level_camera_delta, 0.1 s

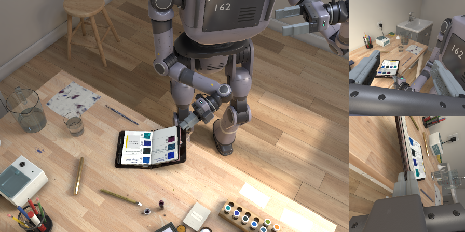R 53 1082 783, -77 34 -54, -41 -91 1, 4. L 342 650 869, -97 22 -2, 2 15 99, 94. Camera 1137, 1 79 61, 100 -1 0

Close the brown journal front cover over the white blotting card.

R493493496500500492496 L500500500
